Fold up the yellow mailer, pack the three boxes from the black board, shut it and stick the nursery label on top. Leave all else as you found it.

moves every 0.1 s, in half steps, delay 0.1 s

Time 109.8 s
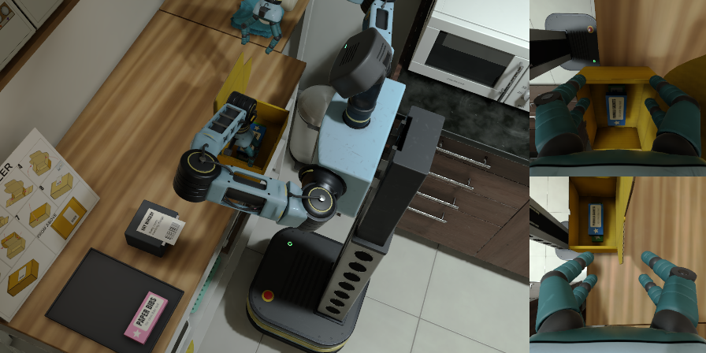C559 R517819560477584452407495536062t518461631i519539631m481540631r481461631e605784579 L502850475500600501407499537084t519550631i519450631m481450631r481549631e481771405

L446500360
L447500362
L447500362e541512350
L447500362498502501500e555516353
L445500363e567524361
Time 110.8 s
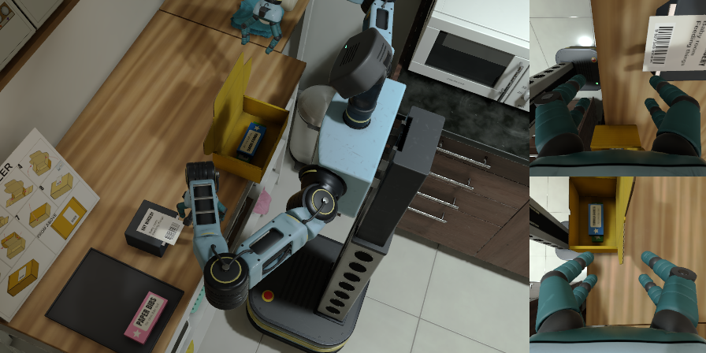C559 R517818560477585452407495536062t518461631i519539631m481540631r481461631e605784579 L479850421500600501408499539084t519550631i519450631m481450631r481549631e504782349

L441504364
L441504364
L441504364496502501500
L441504364
L441506364e549530482
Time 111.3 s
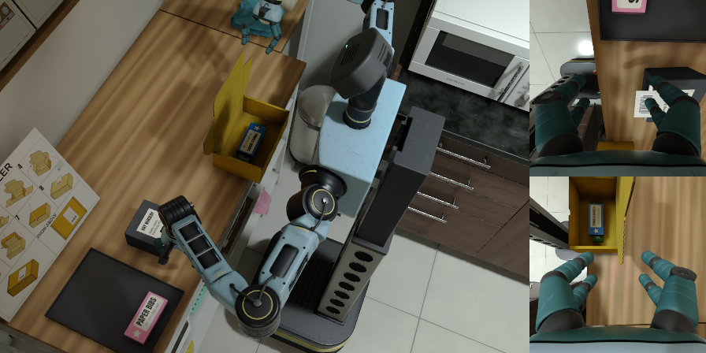C559 R517818560477585452407495536062t518461631i519539631m481540631r481461631e605784579 L466851393500600501408500540084t519550631i519450631m481450631r481549631e520790340

L439508365498502501500e533520487
L440522373e517514495
L438540383
L437562396
L437574409
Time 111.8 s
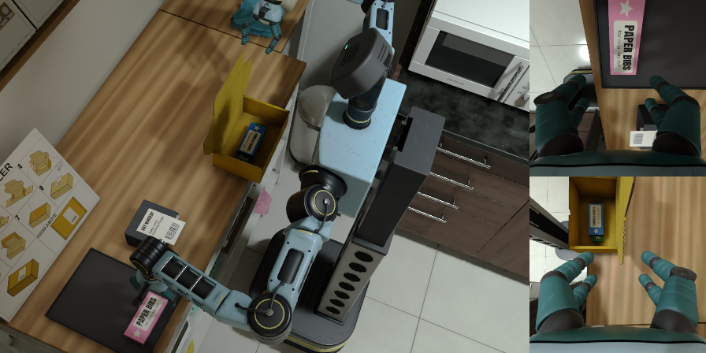C559 R517818560477585452407495536062t518461631i519539631m481540631r481461631e605783579 L454856371501600502409500540084t519550631i519450631m481450631r481549631e523792338

L455560436
L474534463
hold
hold
hold
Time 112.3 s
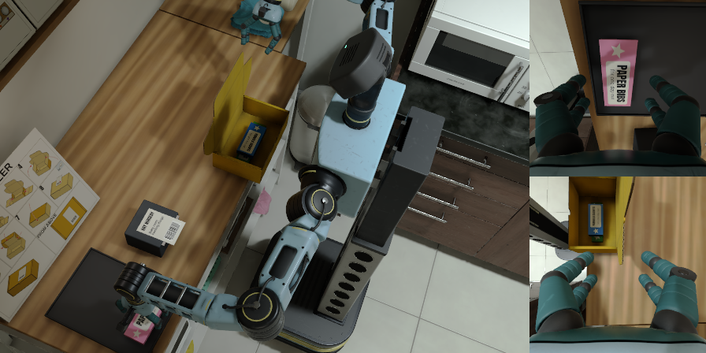C559 R517818560477585452407495536062t518461631i519539631m481540631r481461631e605783579 L448863363501600501409500541084t519550631i519450631m481450631r481549631e519790340

hold
L502500499
hold
L503500501
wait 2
L502522499t500495500i500504500m500505500r500495500
L501544497500502500500
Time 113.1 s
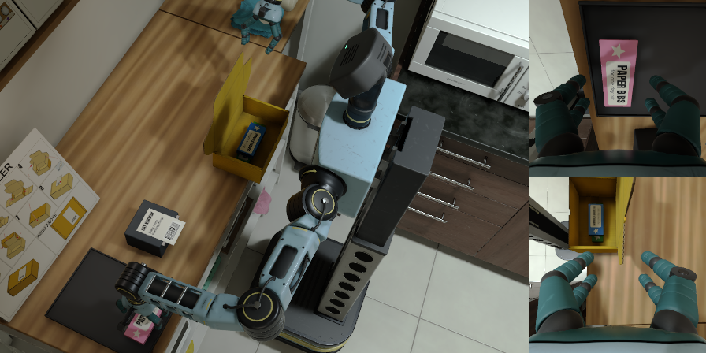C559 R517818560477585452407495536062t518461631i519539631m481540631r481461631e605783579 L448864363500600500409500541082t519549631i519451631m481451631r481549631e519790340

L501558497t500495500i500504500m500505500
L501554497t500495500i500504500m500505500r500495500
L502542499t500495500i500504500m500505500r500495500
L502528499t500495500i500504500m500505500r500495500
L503516501t500495500i500504500m500505500r500495500
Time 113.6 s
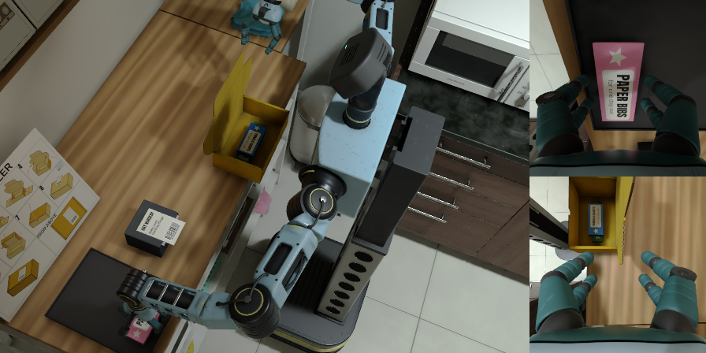C559 R517818560477585452407495536062t518461631i519539631m481540631r481461631e605783579 L448875363500600500409500541067t519540631i519457631m481459631r481541631e515789342

L503510501t500495500i500504500m500505500r500495500
Lt500495500i500504500m500505500r500495500
L502502499t500495500i500505500m500505500r500495500
Lt500495500i500505500m500505500r500495500
Lt500501500i500505500m500501500r500495500
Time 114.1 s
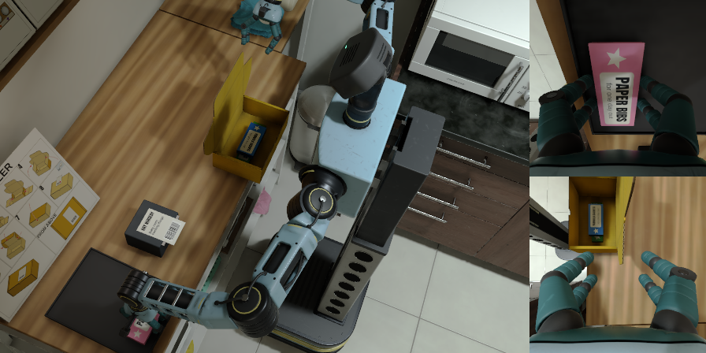C559 R517818560477585452407495536062t518461631i519539631m481540631r481461631e605783579 L448876363500600500409500541056t519535631i519463631m481463631r481535631e515789342

Lt500499500i500501500r500499500
L502498499t500493499i500509499m500510499r500491499
L502492499t500487498i500518497m500519497r500482497
L503478501t500483496i500525494m500526494r500475493
L512440513r500476494
L522404523t500485497
L532384537
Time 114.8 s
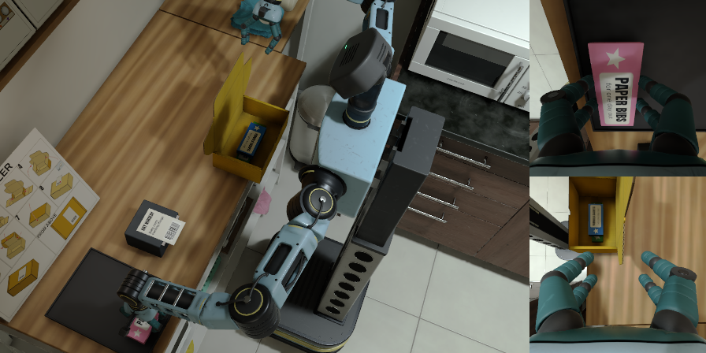C559 R516818560477585452407495536062t518461631i519539631m481540631r481461631e605783579 L449871364500600500409500541051t519532630i519465631m481465631r481533631e518790340

L540386551
L547408569
L553434589499498498500
L558460608
L564478621
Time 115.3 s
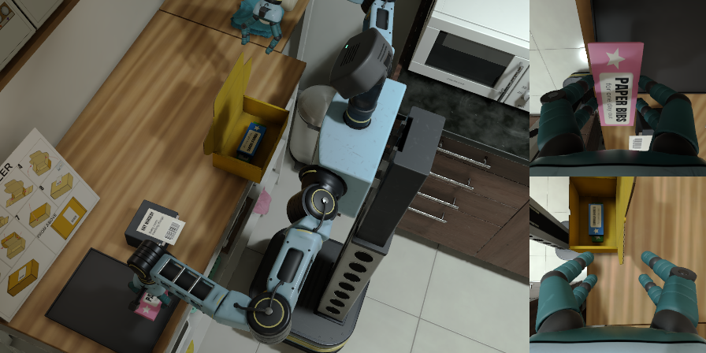C559 R517818560477585452407495536062t518461631i519539631m481540631r481461631e605783579 L458851379499600500409499541051t519532630i519465631m481465631r481533631e523791338

L567490630
L569494634501498497500
L570496636502498499500
L570498636
L570498636502498499500
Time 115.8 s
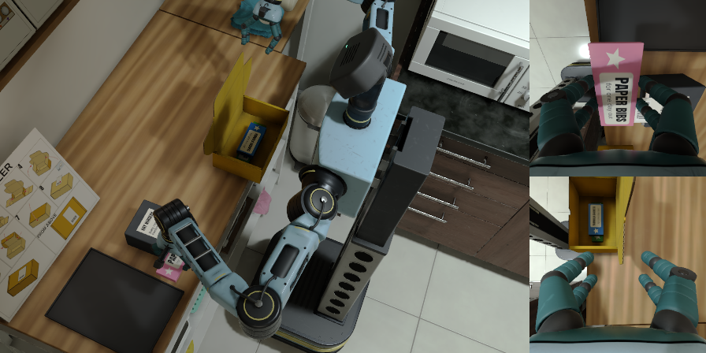C559 R517818560477585452407495536062t518461631i519539631m481540631r481461631e605783579 L469850402499600499408500540051t519532630i519465631m481465631r481533631e514787342

L570498636
L570496636
L570498636
L570498636504498499500
L568498637
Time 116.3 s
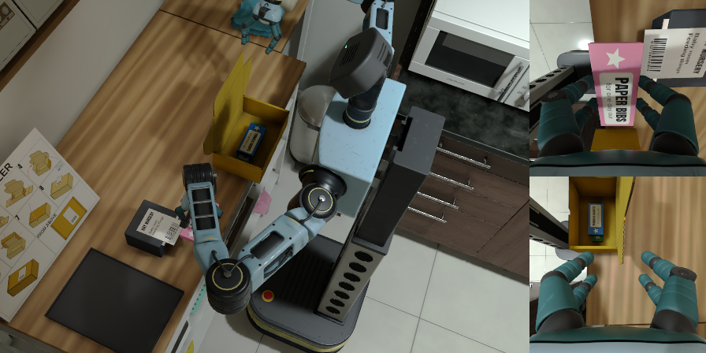C559 R517818560477585452407495536062t518461631i519539631m481540631r481461631e605783579 L484849432499600499408500539051t519532630i519465631m481465631r481533631e496781358

L566498637
L566498637e430480647
L564498638502498499500
L564498638
L562498639
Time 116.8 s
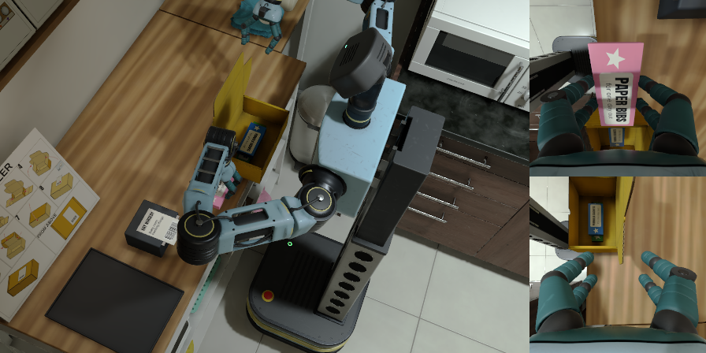C559 R517819560477585452407495536062t518461631i519539631m481540631r481461631e605784579 L494849456499600499407500538051t519532630i519465631m481465631r481533631e481778386

L563498641
L562500639
L560500640504498499500
L560500640
L560502638
